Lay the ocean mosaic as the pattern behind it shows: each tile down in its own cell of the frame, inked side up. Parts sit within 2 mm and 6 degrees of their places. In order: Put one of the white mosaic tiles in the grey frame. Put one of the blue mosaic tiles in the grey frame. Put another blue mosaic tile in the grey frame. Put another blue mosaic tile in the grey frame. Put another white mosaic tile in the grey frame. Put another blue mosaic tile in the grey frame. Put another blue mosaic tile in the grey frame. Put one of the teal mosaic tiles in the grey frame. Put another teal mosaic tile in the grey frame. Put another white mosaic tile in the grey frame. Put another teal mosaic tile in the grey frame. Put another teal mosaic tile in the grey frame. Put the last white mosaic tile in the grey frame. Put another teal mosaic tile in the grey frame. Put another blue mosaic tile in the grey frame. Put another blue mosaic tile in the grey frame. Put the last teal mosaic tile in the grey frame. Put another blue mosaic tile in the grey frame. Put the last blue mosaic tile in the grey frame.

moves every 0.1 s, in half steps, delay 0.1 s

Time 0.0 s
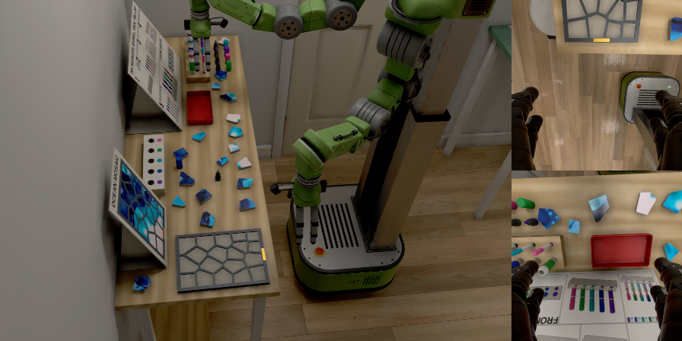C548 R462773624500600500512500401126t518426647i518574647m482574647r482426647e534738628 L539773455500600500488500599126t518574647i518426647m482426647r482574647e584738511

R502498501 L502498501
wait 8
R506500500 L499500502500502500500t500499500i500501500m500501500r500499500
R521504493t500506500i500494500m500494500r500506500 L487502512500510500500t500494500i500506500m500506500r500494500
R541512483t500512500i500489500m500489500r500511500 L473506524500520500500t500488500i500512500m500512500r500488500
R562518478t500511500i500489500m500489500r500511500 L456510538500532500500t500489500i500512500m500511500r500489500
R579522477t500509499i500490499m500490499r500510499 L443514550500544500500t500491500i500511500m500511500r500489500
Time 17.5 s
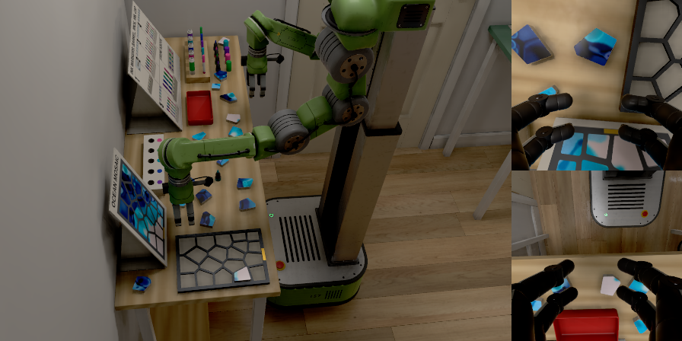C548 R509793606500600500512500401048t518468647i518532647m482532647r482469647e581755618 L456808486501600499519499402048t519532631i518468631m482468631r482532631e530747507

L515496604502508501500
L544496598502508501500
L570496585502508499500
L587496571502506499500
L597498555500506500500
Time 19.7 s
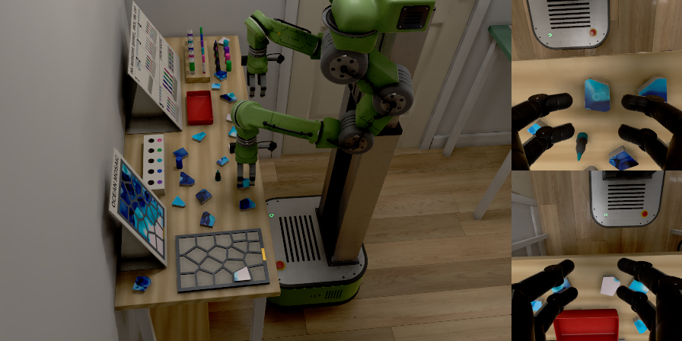C548 R509793606500600500512500401048t518468647i518532647m482532647r482469647e581755618 L502810521500600500505500400048t519532631i518468631m482468631r482532631e578752512

hold
L500514500
Re500498500 L499530498498498501500e502522499
L499540498
L498540499501498502500
L500536500
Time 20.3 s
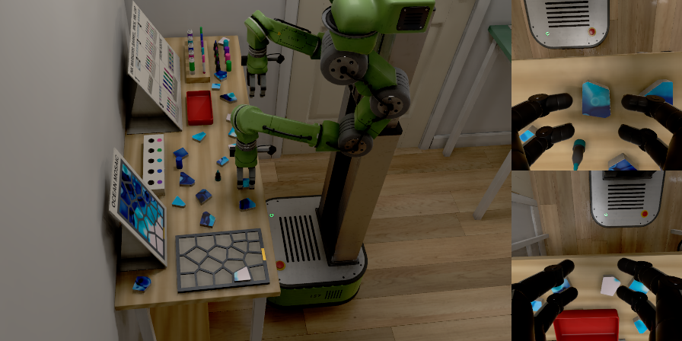C548 R509793606500600500512500401048t518468647i518532647m482532647r482469647e581755618 L502816521500600500506500400048t519532631i518468631m482468631r482532631e578756512

L500532500
L500522500
L500512500
L500504500
hold
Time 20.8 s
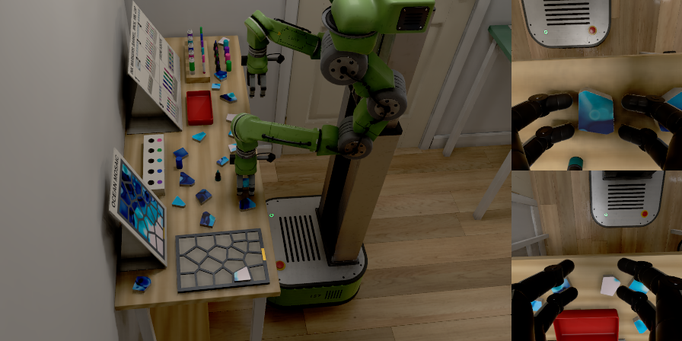C548 R509793606500600500512500401048t518468647i518532647m482532647r482469647e581755618 L502822521500600500506500400048t519532631i518468631m482468631r482532631e579757512

hold
Lt500498500i500503500m500503500r500497500
Lt500496500i500505500m500505500r500495500
Li500505500m500505500r500495500
Lt500494500i500505500m500505500r500495500
Li500505500m500505500r500495500
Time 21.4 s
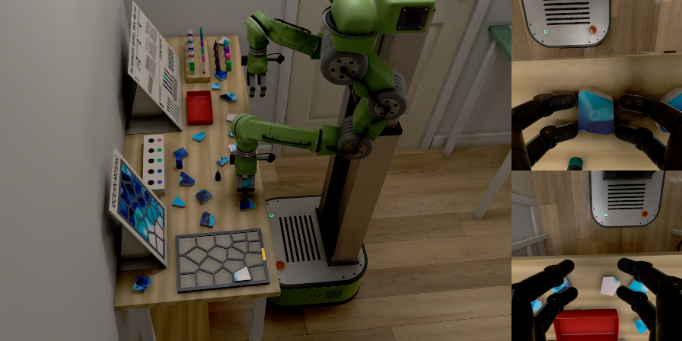C548 R509793606500600500512500401048t518468647i518532647m482532647r482469647e581755618 L502822521500600500506500400038t519527631i518473631m482473631r482527631e579757512

Lt500496500i500505500m500500499r500499500
Li500502500r500501500
Lt500498500i500499500
Lt500502499i500502499m500502500r500497499
Lt500499498i500507497m500506498r500493497
Lt500497498i500510496m500510497r500490496
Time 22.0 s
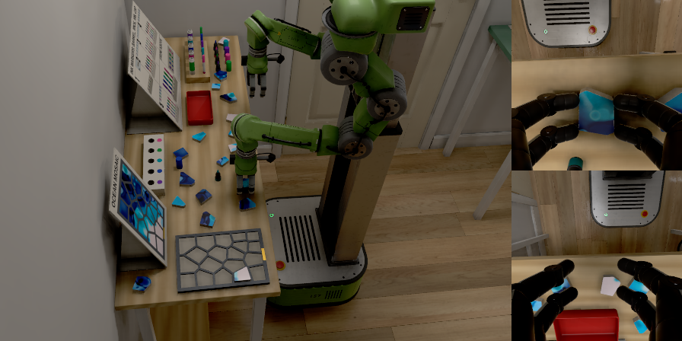C548 R509793606500600500512500401048t518468647i518532647m482532647r482469647e581755618 L502822521500600500506500400033t519524630i518476631m482474630r482526631e579757512

Lt500497499i500507498m500507498r500492498
Lt500498499i500504499m500504499r500495499
Lm500505499r500494499
L500500500t500497498i500505498m500506498r500493498
L500496500499500498500i500506498m500507498
L500488500t500496498i500507497m500508497r500492497
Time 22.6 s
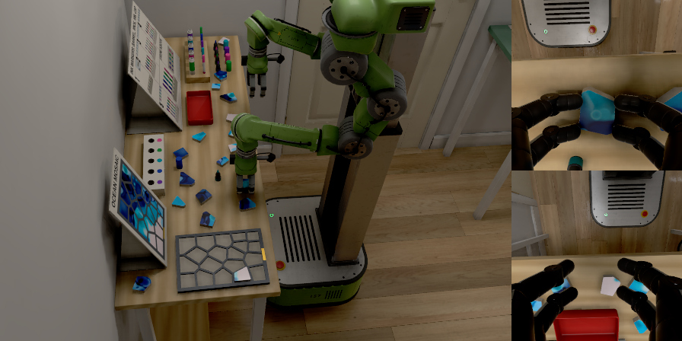C548 R509793606500600500512500401048t518468647i518532647m482532647r482469647e581755618 L502822521500600500506500400030t519524630i518478630m482475630r482525630e578757512

L498474501t500495498m500509497r500491497
L490454501500504500500
L479440497500508500500
L451436496500510500500
L424442493500512500500
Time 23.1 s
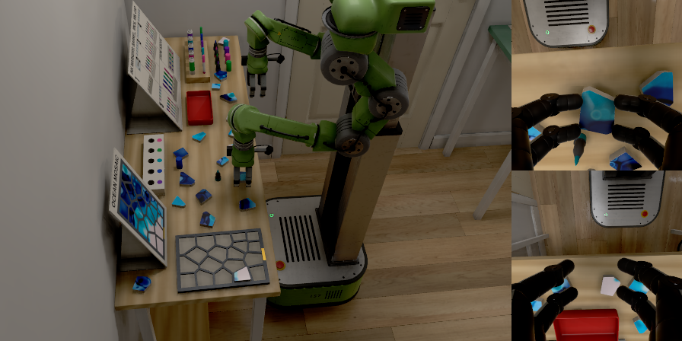C548 R510793606500600500512500401048t518468647i518532647m482532647r482469647e581755618 L497810520500600500502500400030t519524630i518478630m482475630r482525630e573754513

L405456485499514498500
L401470478499514498500
L401480470500512500500
L405488459501512502500
L413494444501514502500
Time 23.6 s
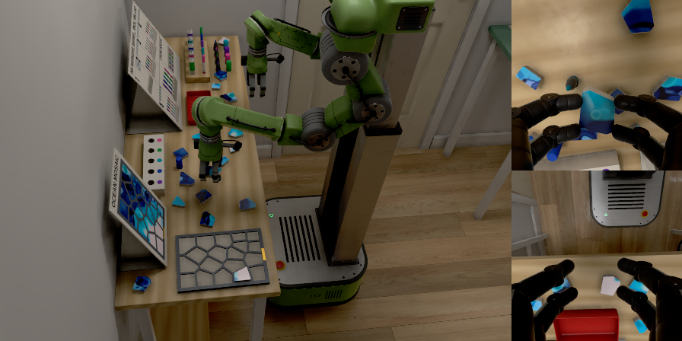C548 R509793606500600500512500401048t518468647i518532647m482532647r482469647e581755618 L471803514501600500490500401030t519524630i518478630m482475630r482525630e547752514

L426496428499514502500
L446498413499512502500
L468500401499512502500
L492500397499514502500
L510500396499514502500
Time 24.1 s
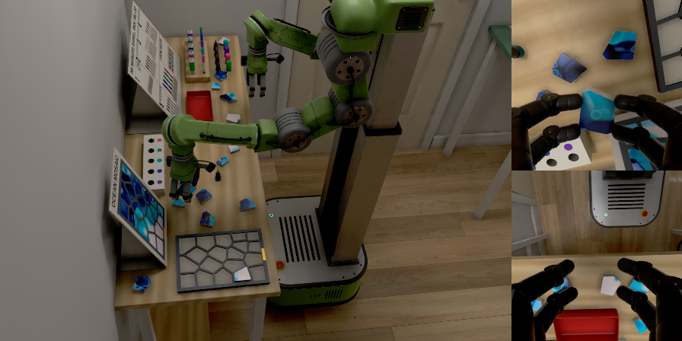C548 R509793606500600500512500401048t518468647i518532647m482532647r482469647e581755618 L459802491501600500477501403030t519524630i518478630m482475630r482525630e533749508

L525500396498512501500
L535500398498512501500e508488473
L543500402498514501500
L550504404498514501500
L554508407498512501500
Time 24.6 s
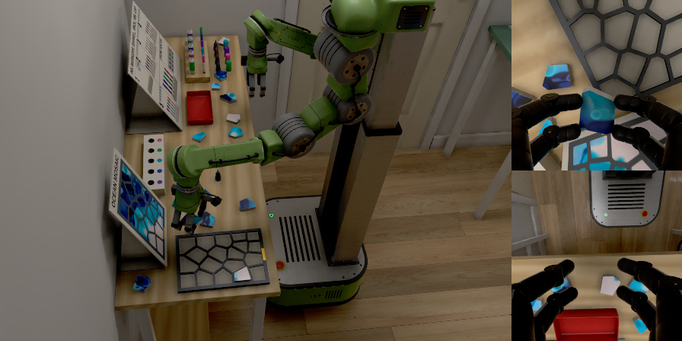C548 R509793606500600500512500401048t518468647i518532647m482532647r482469647e581754618 L468803464500600500465500406030t519524630i518478630m482475630r482525630e535747501

L554508412498512501500
L549510425498510501500
L541510442498508499500
L529514461499506498500
L519514477
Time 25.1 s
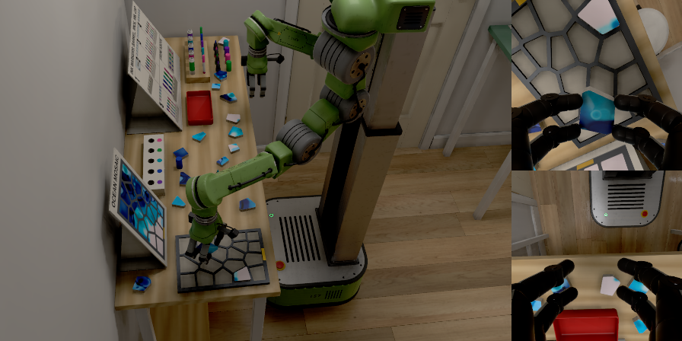C548 R509793606500600500512500401048t518468647i518532647m482532647r482469647e581754618 L479806446500600500457501410030t519524630i518478630m482475630r482525630e537747496

L510510491498502501500
L502502499498502501500
L501498502
hold
hold
hold
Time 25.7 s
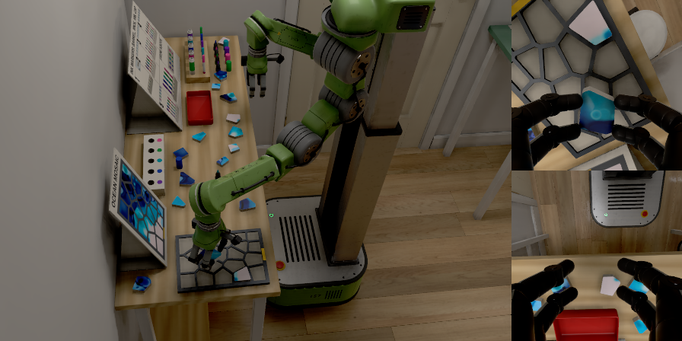C548 R509793606500600500512500401048t518468647i518532647m482532647r482469647e581754618 L480807445500600500456500410030t519524630i518478630m482475630r482525630e538747496

hold
L501496502
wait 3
L502512501500494500500
L502528501500490500500
L502540501500490500500
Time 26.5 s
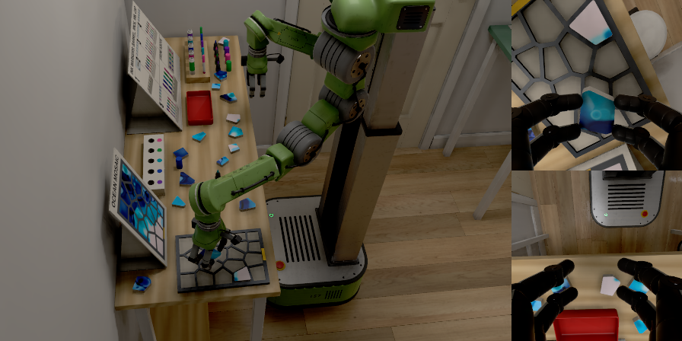C548 R509793606500600500512500401048t518468647i518532647m482532647r482469647e581754618 L480809445500600500459500409030t519524630i518478630m482475630r482525630e538749496

L501542502500492500500
L501538502
L501528502
L502518501499500502500
L502510501
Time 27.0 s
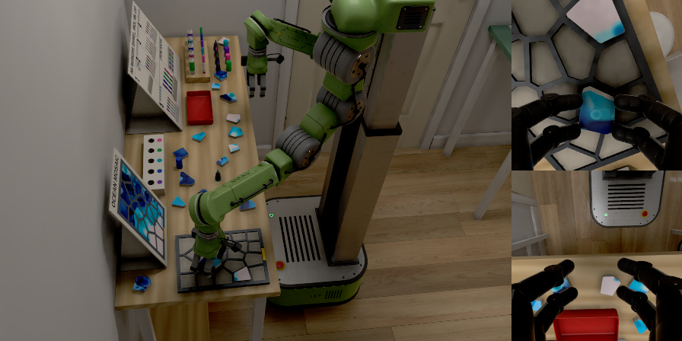C548 R509793606500600500512500401048t518468647i518532647m482532647r482469647e581754618 L480819445501600500463501407030t519524630i518478630m482475630r482525630e537752496

L502506501
L502504501t500496499i500505499m500507497r500493498
Lt500499499i500502499m500503499r500498499
Lt500501500i500499500m500499500r500501500
L501500502t500502500r500502500
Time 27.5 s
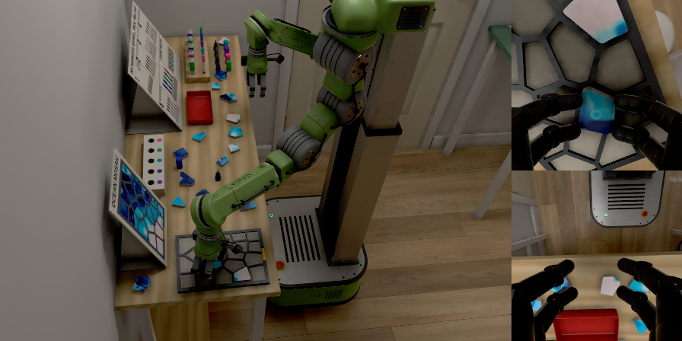C548 R509793606500600500512500401048t518468647i518532647m482532647r482469647e581754618 L480820445500600500463500407030t519524630i518478630m482475630r482525630e538752496

Lt500502500i500497500m500497500r500502500
Lt500503500i500497500m500497500r500503500
Lt500503500i500497500m500497500r500503500
Li500496500r500502500
hold
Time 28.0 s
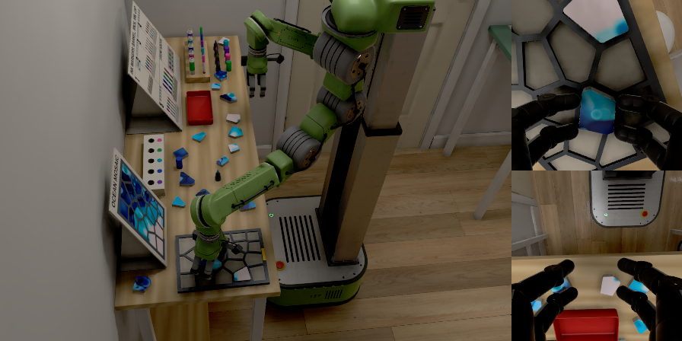C548 R509793606500600500512500401048t518468647i518532647m482532647r482469647e581754618 L480820445500600500463500407037t519528630i518475630m482472630r482528630e538752496

hold
hold
L502492501
L502484501
L500474500i500499500
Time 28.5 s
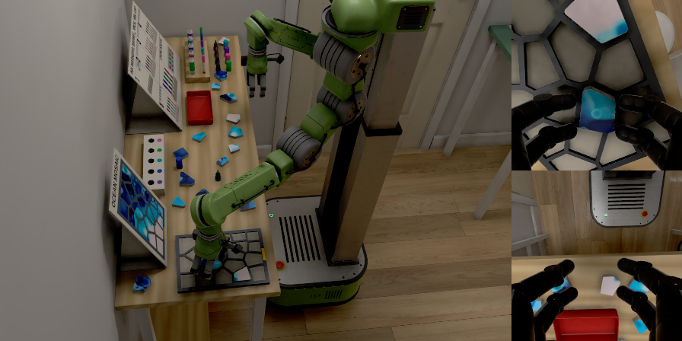C548 R509793606500600500512500401048t518468647i518532647m482532647r482469647e581754618 L480819445500600500463500407040t519529630i518472630m482471630r482529630e538752496

L499468504t500501500i500498500m500499500r500501500
L492470527500504500500
L485478553500508500500
L478486576499510498500
L474490591501510498500
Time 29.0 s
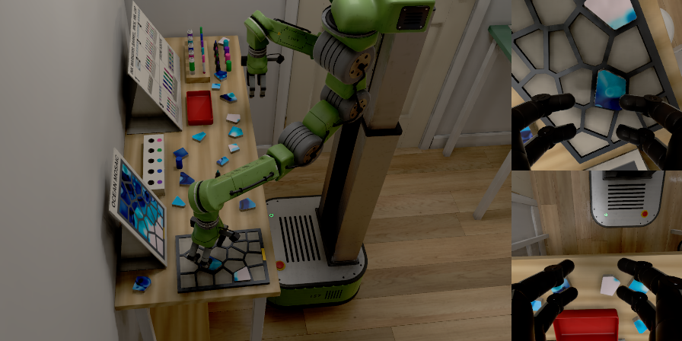C548 R509793606500600500512500401048t518468647i518532647m482532647r482469647e581754618 L477813454500600499459499409043t519529630i518470630m482471630r482529630e539751500

L470492599502512499500
L470494599501512502500e508498529
L471496596501512502500
L471496596502512499500
L471498596502512499500
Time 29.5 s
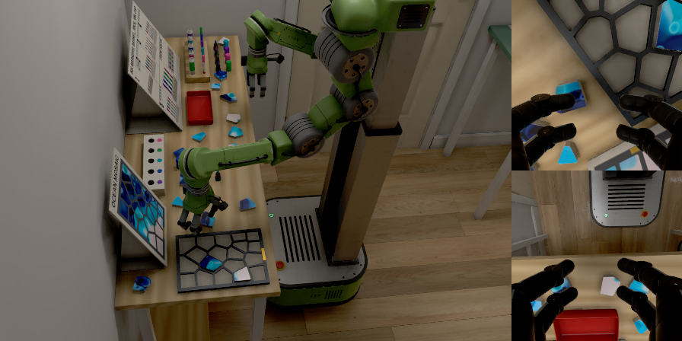C548 R509793606500600500512500401048t518468647i518532647m482532647r482469647e581754618 L469811480500600499449499414043t519529630i518470630m482471630r482529630e541751508

L469496597502512501500
L472496598502512501500
L472496598502512499500
L471496596502512499500
L471496594502512501500
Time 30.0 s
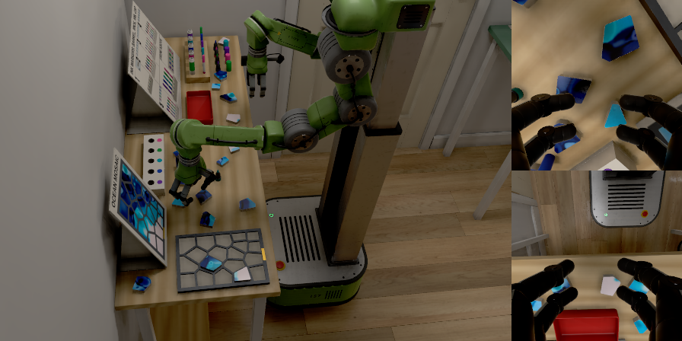C548 R509793606500600500512500401048t518468647i518532647m482532647r482469647e581754618 L461811506501600499440500420043t519529630i518470630m482471630r482529630e537751513

L474496583502510501500
L480498567502508499500
L487498547502506499500
L492496531501504502500
L498498515
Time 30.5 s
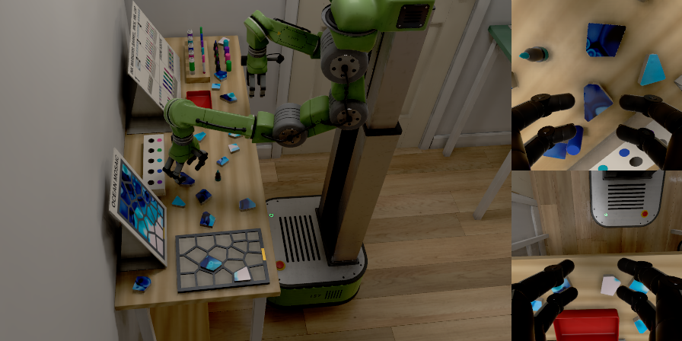C548 R509793606500600500512500401048t518468647i518532647m482532647r482469647e581754618 L456810522501600499435500424043t519529630i518470630m482471630r482529630e532751517

hold
hold
hold
hold
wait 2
L502500499
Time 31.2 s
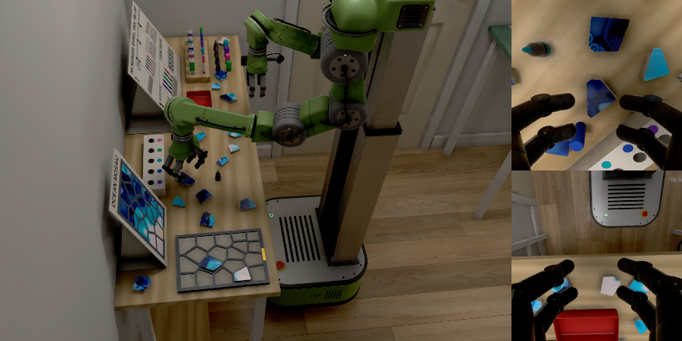C548 R509793606500600500512500401048t518468647i518532647m482532647r482469647e581754618 L456810523500600500434500425043t519529630i518470630m482471630r482529630e532751517

hold
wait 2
L499512498
L499526498
L499538498
L500542500
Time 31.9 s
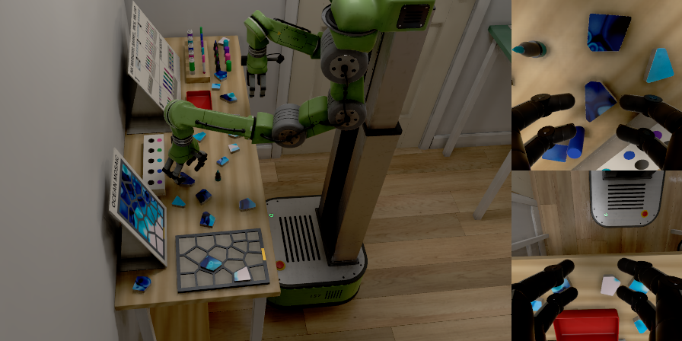C548 R509793606500600500512500401048t518468647i518532647m482532647r482469647e581754618 L455815522500600500434500425043t519529630i518470630m482470630r482529630e532753517

L500536500
L502528499
L502520499
L502512499
hold
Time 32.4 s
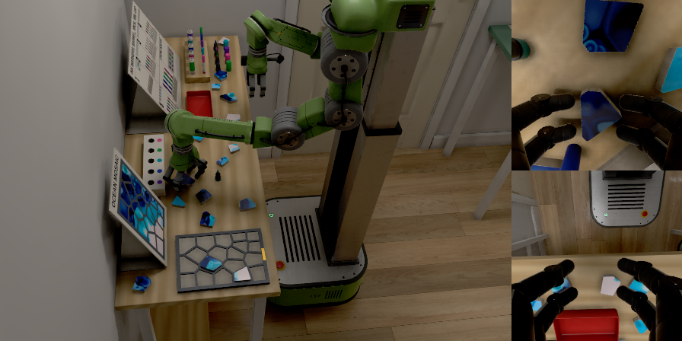C548 R509793606500600500512500401048t518468647i518532647m482532647r482469647e581754618 L455822522500600500434500425043t519529630i518470630m482470630r482529630e532755517

hold
hold
Lt500494500i500504500m500505500r500495500
hold
Li500504500m500505500r500495500
Li500504500m500505500r500495500
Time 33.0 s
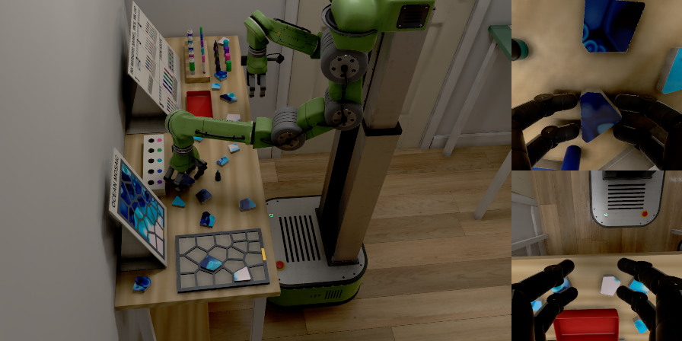C548 R509793606500600500512500401048t518468647i518532647m482532647r482469647e581754618 L455822522500600500434500425034t519524630i518474630m482475630r482525630e532755517

Lt500499500i500504500m500505500r500495500
Lt500498500i500504500m500505500r500495500
Lt500497500i500504500m500505500r500495500
Li500499501m500499500r500501500
Lt500497500r500500499
Lt500500499i500503499m500504498r500496498
Lt500498499i500508497m500509497r500492497
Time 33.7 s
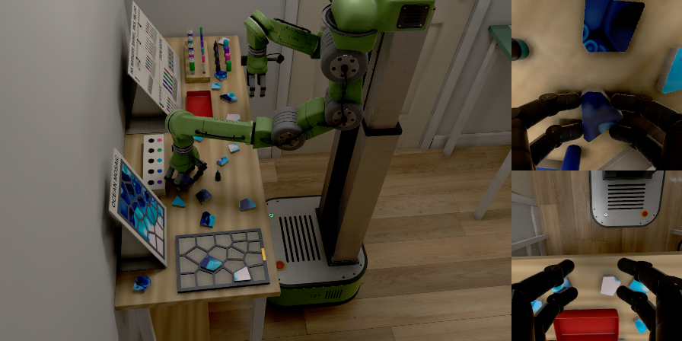C548 R509793606500600500512500401048t518468647i518532647m482532647r482469647e581754618 L455822522500600500434500425027t519521630i518478630m482480630r482522631e532755517

Li500509497m500509497r500492497
Li500507497
Lt500497498r500491496
hold
Lt500496498r500490496
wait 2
L502498499i500507498m500508497
L502490499502500499500
L500480500i500507497r500489495
L501472496t500495497
L503466487
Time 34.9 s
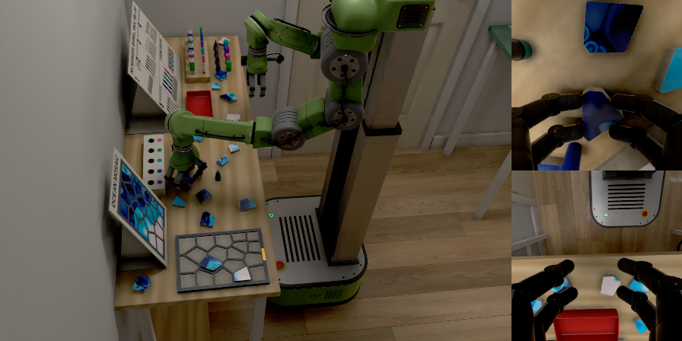C548 R509793606500600500512500401048t518468647i518532647m482532647r482469647e581754618 L455820522500600501434501424026t519521630i518479630m482480630r482521631e532754516

L506466467500498500500i500508497
Re500502500 L506468445e505484486
L508474421500496500500m500509496
L512482404
L514488393498494499500
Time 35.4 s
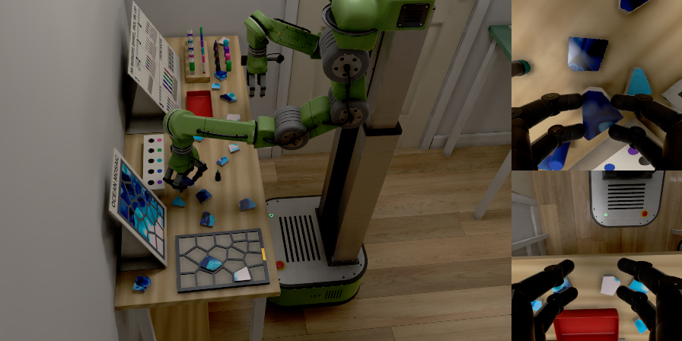C548 R509793606500600500512500401048t518468647i518532647m482532647r482469647e581754618 L457812509500600501436501423026t519521630i518479630m482480631r482521631e534751512

L513490391498494499500
L513490391498494501500
L513490391498496501500
L513490391498496501500
L514492393500496500500
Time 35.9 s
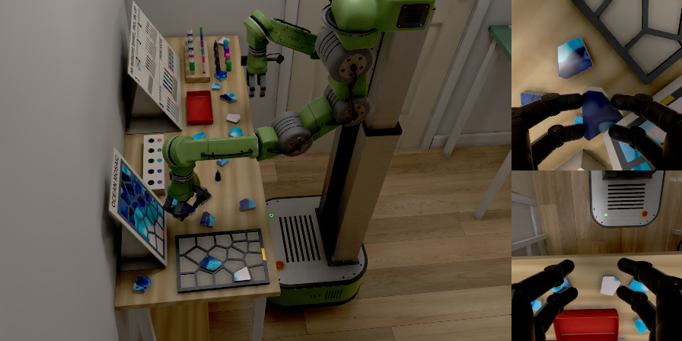C548 R509793606500600500512500401048t518468647i518532647m482532647r482469647e581754618 L460810480500600501439500420026t519521630i518479630m482480631r482521631e532749504

L513492391500494500500
L513492391498494499500
L511490400
L511492416498496501500
L509492438
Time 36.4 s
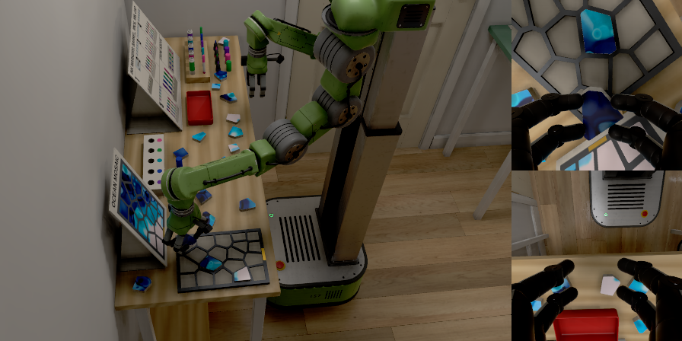C548 R509793606500600500512500401048t518468647i518532647m482532647r482469647e581754618 L463808452500600501443501418026t519521630i518479630m482480631r482521631e527746493

L507494457498498501500
L504494474
L504498491
hold
hold
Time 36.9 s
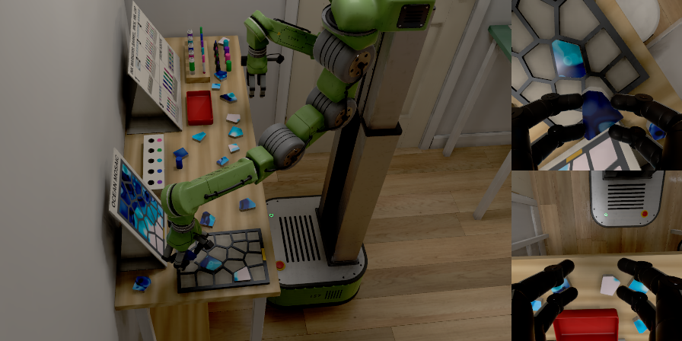C548 R509793606500600500512500401048t518468647i518532647m482532647r482469647e581754618 L464808443500600501444501417026t519521630i518479630m482480631r482521631e525744489

hold
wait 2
L501496504
hold
Li500509496r500489494
hold
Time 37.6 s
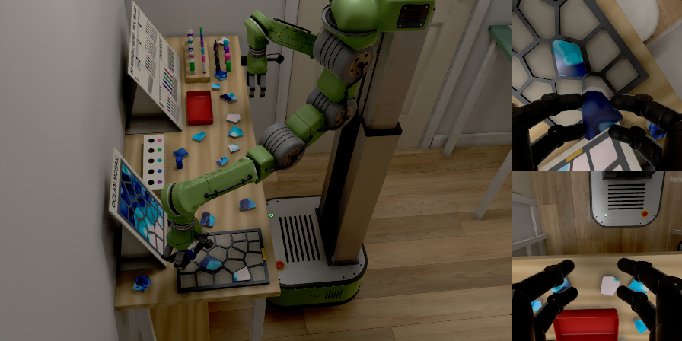C548 R509793606500600500512500401048t518468647i518532647m482532647r482469647e581754618 L464807444500600500444500417026t519521630i518479630m482480631r482521631e526745490

hold
L502512501
L501528504
L501538504
L501540504
L502536501498502501500
